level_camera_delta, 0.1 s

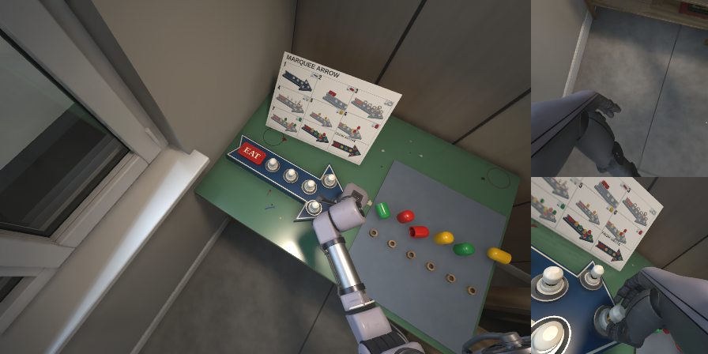R 263 841 238, 0 100 -1, 59 1 81, 34, tips 15 23 124, 23 72 126, 5 71 125, -11 40 66, -27 37 59. L -159 1073 -441, 30 61 -73, 20 -79 -57, 96, tips 15 12 123, 26 -105 124, 5 -106 125, -16 -106 122, -40 -102 103. Base. Camera 1733, 0 93 36, 100 0 0

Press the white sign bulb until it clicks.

R501499499501450501500t500500500i500500500m500500500r500500500l500500500 L500500500500500500500t500500500i500500500m500500500 B500500500
